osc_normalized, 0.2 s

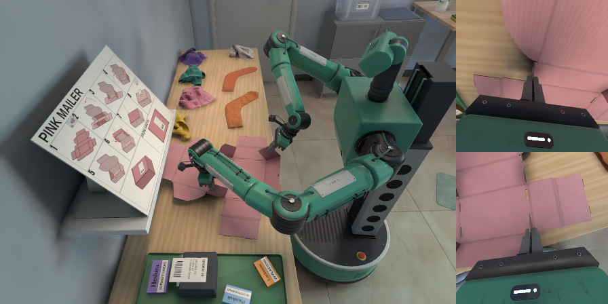R 445 33 875, 54 -2 -84, -5 -100 0, 2. L 673 262 867, -11 0 -99, -5 -100 1, 2. Base. Camera 491 931 1734, 11 -71 -70, -99 -11 -5

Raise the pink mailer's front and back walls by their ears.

[0.067, -0.005, 0.004, 0.021, 0.222, 0.009, 1.00, -0.065, 0.002, 0.030, -0.009, -0.221, 0.003, 1.00, 0.000, 0.000, 0.000]
